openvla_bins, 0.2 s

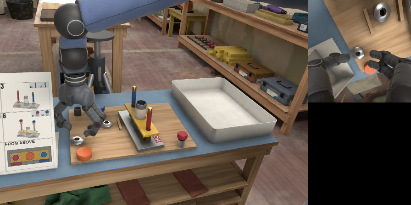R -248 93 848, -9 86 50, 98 17 -11, 47, tips 0 -36 159, 15 34 160, -15 34 160. Camera 582, 9 -86 -50

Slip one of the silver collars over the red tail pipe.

124 137 131 128 128 128 80 128 128 128 128 128 128 128 128 128
